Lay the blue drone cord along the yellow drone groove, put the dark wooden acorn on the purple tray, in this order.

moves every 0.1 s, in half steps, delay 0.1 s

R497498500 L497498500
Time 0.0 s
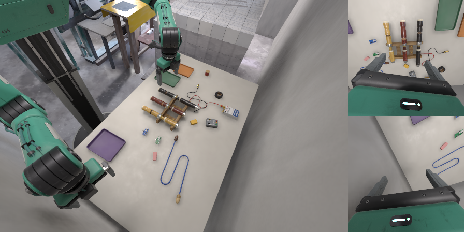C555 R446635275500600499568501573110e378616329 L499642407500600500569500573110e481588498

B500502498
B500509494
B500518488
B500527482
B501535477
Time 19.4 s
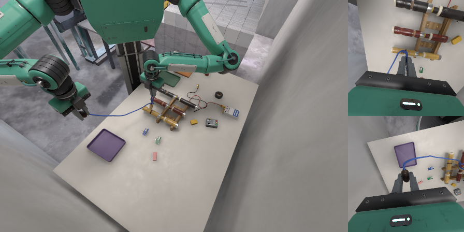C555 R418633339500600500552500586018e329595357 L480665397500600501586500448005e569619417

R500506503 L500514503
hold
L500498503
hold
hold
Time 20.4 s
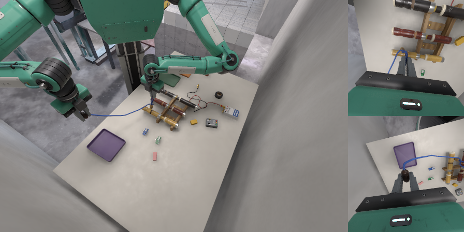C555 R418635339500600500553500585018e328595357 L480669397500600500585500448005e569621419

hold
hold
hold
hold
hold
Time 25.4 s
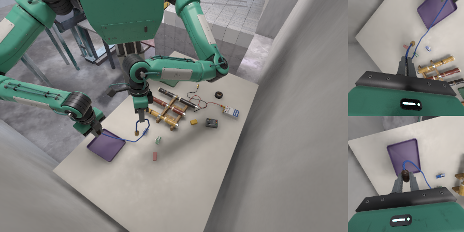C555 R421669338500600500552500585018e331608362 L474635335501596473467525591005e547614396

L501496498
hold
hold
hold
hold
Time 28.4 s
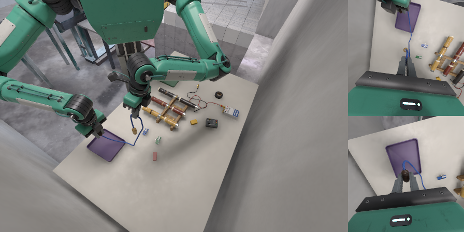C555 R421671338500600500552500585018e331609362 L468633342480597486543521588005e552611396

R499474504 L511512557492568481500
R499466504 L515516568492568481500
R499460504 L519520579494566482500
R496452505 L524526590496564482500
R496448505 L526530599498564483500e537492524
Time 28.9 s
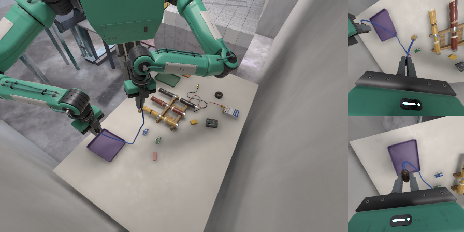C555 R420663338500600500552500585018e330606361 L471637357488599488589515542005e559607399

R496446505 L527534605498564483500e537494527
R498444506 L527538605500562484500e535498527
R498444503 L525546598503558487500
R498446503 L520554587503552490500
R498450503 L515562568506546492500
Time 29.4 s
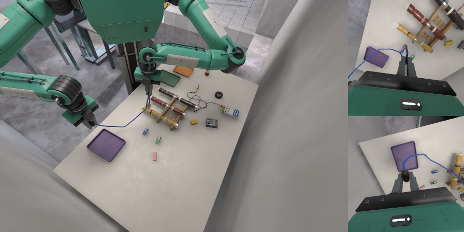C555 R419649339500600500552500585018e328601360 L477647384497600491599502485005e568607406

R499456504e503480490 L513568551508540493500
R500464503 L508566535508530496500
R500472503 L504558521507520498500
R500482503 L503546510506512499500
R500488503 L501532506504508501500
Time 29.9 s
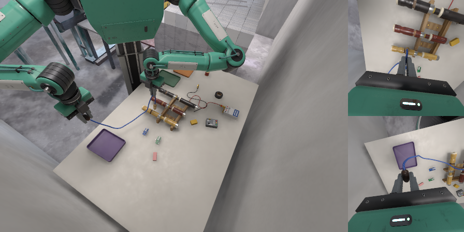C555 R418638339500600500553500585018e328596358 L480666397500600499588499452005e571612413

R502492501 L500516503
hold
hold
hold
hold
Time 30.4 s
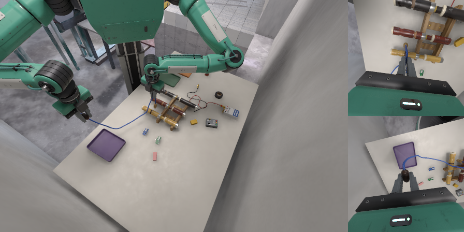C555 R419637339500600500553500585018e328596358 L480669397500600500587500450005e571613413

hold
hold
hold
hold
hold
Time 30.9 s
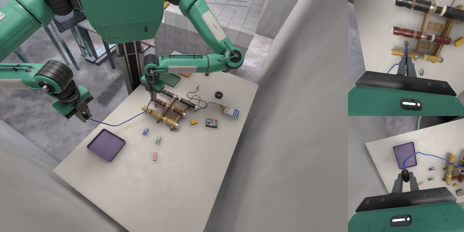C555 R419637339500600500552500585018e328596358 L480669397500600500587500450005e571613413

hold
hold
hold
hold
hold
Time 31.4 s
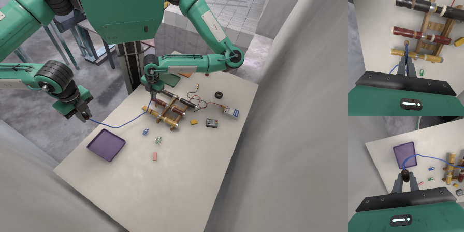C555 R419637339500600500552500585018e328596358 L480669397500600500587500450005e571613413

hold
hold
hold
hold
hold
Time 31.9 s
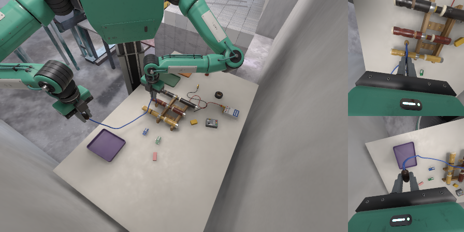C555 R419637339500600500553500585018e328596358 L480669397500600500587500450005e571613413

R500496503
L502500501
R500498503 L501508498
R500502503500502500500 L498516493
R500512503 L492520484
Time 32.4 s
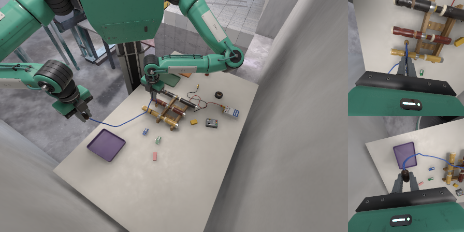C555 R418637339500600500553500585018e328596358 L480670396500600500587500450005e571613414

R500522503 L487522474
R500534503 L480526467
R500546503 L475528460
R500556503 L473528456e465506473
R500562503 L473526453
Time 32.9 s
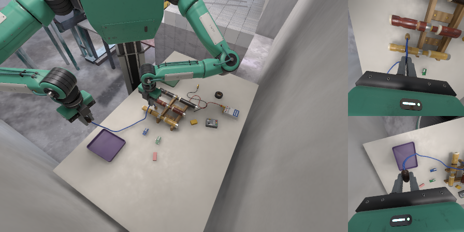C555 R418645339500600500553500585018e328599359 L476677388500600500587500450005e565616410

R502566501 L477530459
R502570504 L480538467
R502570504 L486544476
R502570504 L490546484
R500570503 L495548493
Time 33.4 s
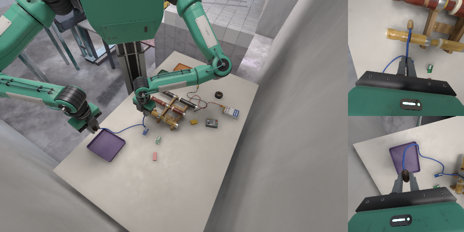C555 R418664339500600500553500585018e328605362 L470686378500600501587500450005e557619406

R500568503 L500546500
R502560501e509518505 L502540504
R502548501e509514502 L504534508
R502536504e507510501 L504524508
R502524504e506510502 L504514508
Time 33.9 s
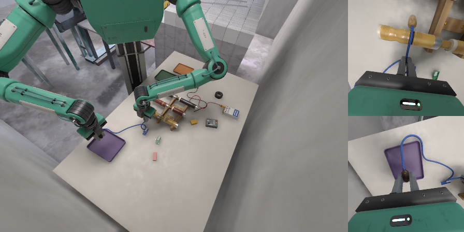C555 R418681339500600500553500585018e330611364 L469698377500600500587500450005e554624408

R500510503 L503506505
hold
hold
R502498501
hold
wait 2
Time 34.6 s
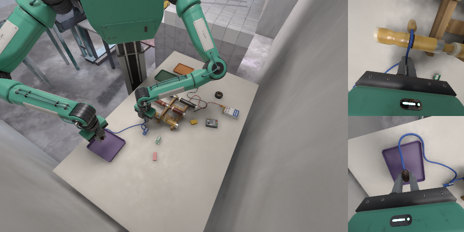C555 R418685339500600500553500585018e331612365 L470701378500600500587500450005e554625409

L502498501
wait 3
L502498501500500500516
hold
hold
L500500503
R502500501 L500490503
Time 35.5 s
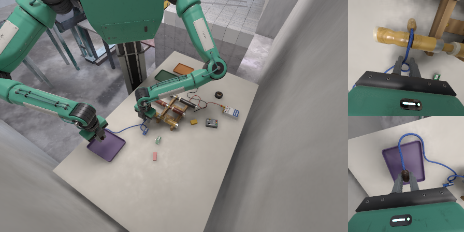C555 R418685339500600500553500585018e331612365 L470701377500600500587500450021e555625409

R503504502 L500474503
R504512501 L502452501e508478486
R508518499 L502434504e512470481
R514532496 L502424504500500500524
R519554492 L503426502
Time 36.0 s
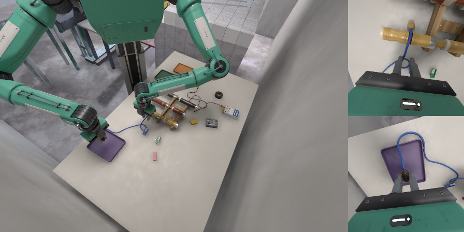C555 R419687339500600500553500585018e332614365 L470691378500600500587500450021e556621407

R519562492 L502438501500500500532
R512556497 L502454501
R506540499 L500470503500500500507
R502526501 L500484503
R502514501 L500492503
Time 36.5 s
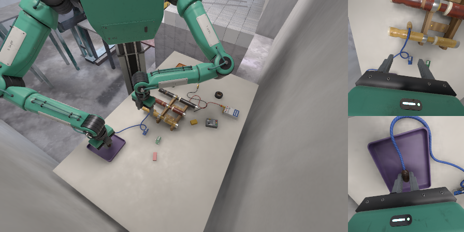C555 R423702337500600500553500585018e338621365 L470677377500600500587500450070e558615404

hold
hold
hold
R500498503500500500510 L500498503500500500525
hold
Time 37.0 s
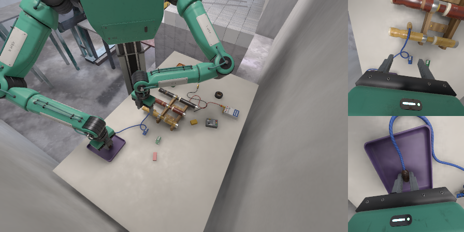C555 R423704337500600500553500585018e338621366 L470676378500600500587500450070e558615404

hold
hold
R502492501500502500510 L502498501500500500510
R502484501
R500466503499500502514 L500498503500500500505
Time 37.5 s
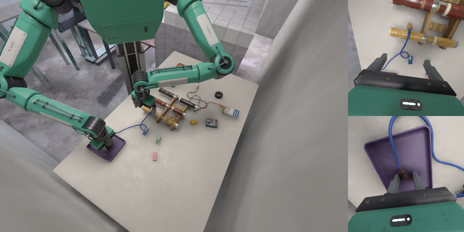C555 R423703337500600500554499584038e338621365 L470676377500600500587500450105e558615404

R500446503
R503428505500500500522
R508418509
R514418514500500500524e498474483
R517426521e504478482
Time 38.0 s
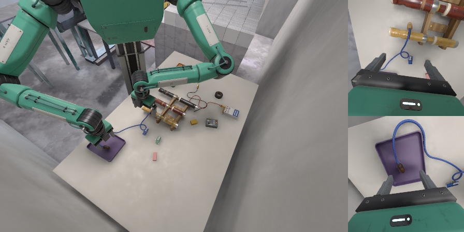C555 R423688337500600500554500584074e336616364 L470676378500600500587500450110e558615403

R518440519500500500514
R515454517
R510470510
R505486507
hold
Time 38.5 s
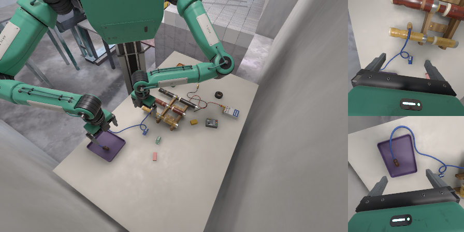C555 R427674341500600500554500584110e336613361 L470676378500600500587500450110e558615404

hold
hold
hold
hold
hold
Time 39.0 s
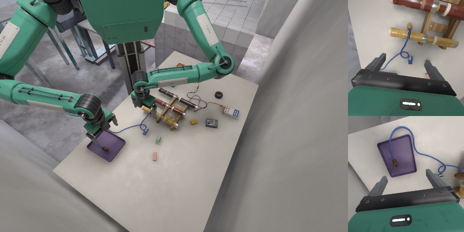C555 R427674341500600500554500584110e336613361 L470676378500600500587500450110e558615404

hold
hold
hold
hold
hold
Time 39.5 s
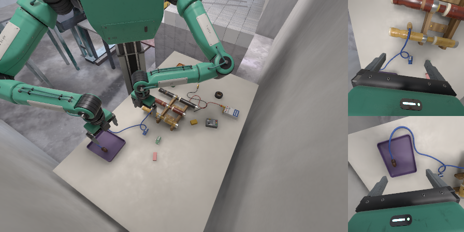C555 R427674341500600500554500584110e336613361 L470676378500600500587500450110e558615404

hold
hold
hold
hold
hold
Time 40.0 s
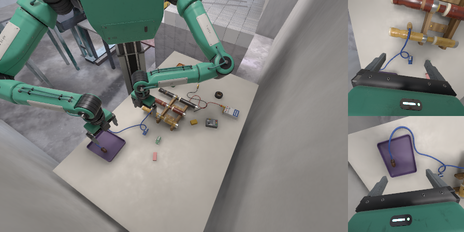C555 R427674341500600500554500584110e336613361 L470676378500600500587500450110e558615404

hold
hold
hold
hold
hold
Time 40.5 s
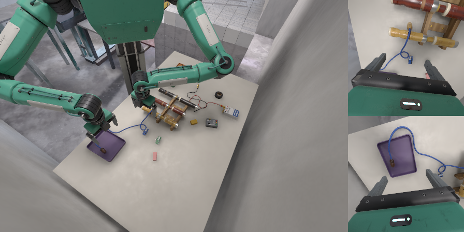C555 R427674341500600500554500584110e336613361 L470676378500600500587500450110e558615404

hold
hold
hold
hold
hold
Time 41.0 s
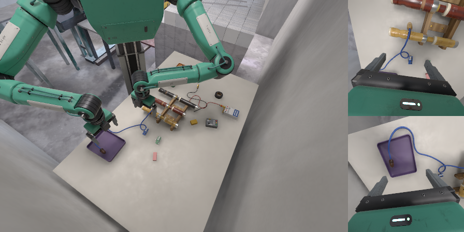C555 R427674341500600500554500584110e336613361 L470676378500600500587500450110e558615404

hold
hold
hold
hold
hold
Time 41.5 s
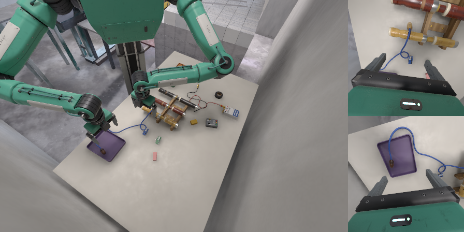C555 R427674341500600500554500584110e336613361 L470676378500600500587500450110e558615404

hold
hold
hold
hold
hold
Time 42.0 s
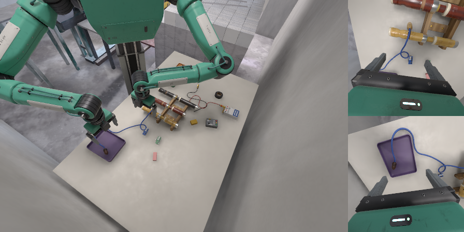C555 R427674341500600500554500584110e336613361 L470676378500600500587500450110e558615404

hold
hold
hold
hold
hold
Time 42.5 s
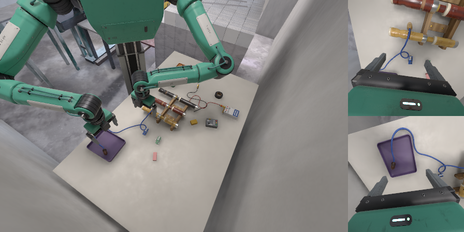C555 R427674341500600500554500584110e336613361 L470676378500600500587500450110e558615404

hold
hold
hold
hold
hold
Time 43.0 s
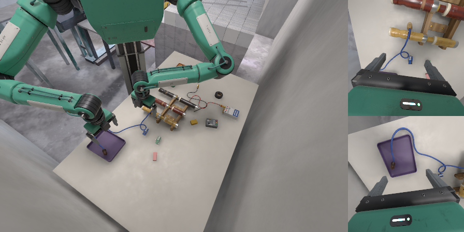C555 R427674341500600500554500584110e336613361 L470676378500600500587500450110e558615404

hold
hold
hold
hold
hold
